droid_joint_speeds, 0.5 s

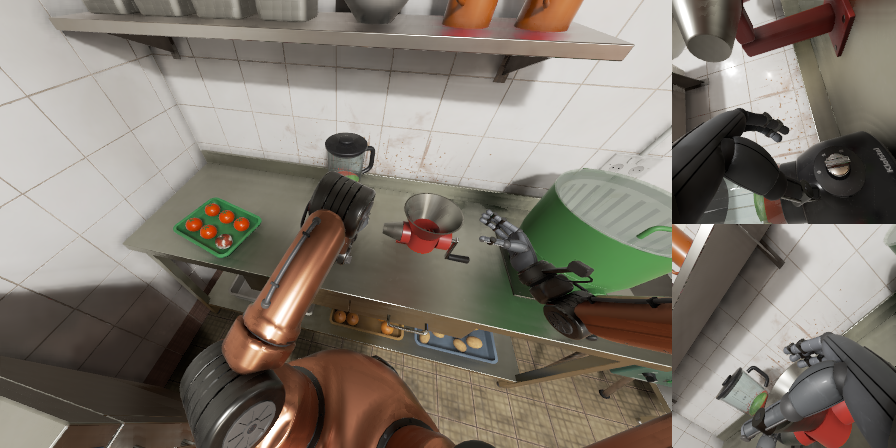R joints 23 27 -5 123 -74 -73 114, 492 -180 1254, 21 97 15, 98 -20 -9, 81, tips 13 -10 103, 18 89 104, 3 90 105, -11 90 102. L joints -21 68 -33 109 1 -69 -45, 619 162 1018, 74 45 -50, -64 70 -32, 65, tips 13 -1 105, 20 -78 105, 5 -79 105, -8 -34 55. Torso joints 264. Camera 54 27 1651, 61 23 -75, 35 -94 0

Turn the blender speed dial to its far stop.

[0.00, 0.00, 0.00, 0.00, 0.00, 0.00, 0.00, 0.00, 0.000, 0.000, 0.000, 0.000, 0.000, 0.000, 0.000, 0.000, 0.000, 0.000, 0.000, 0.000, 0.03, 0.14, -0.03, -0.08, -0.04, -0.06, -0.07, 0.19, 0.000, 0.000, 0.000, 0.000, 0.000, 0.000, 0.000, 0.000, 0.000, 0.000, 0.000, 0.000, 0.000]
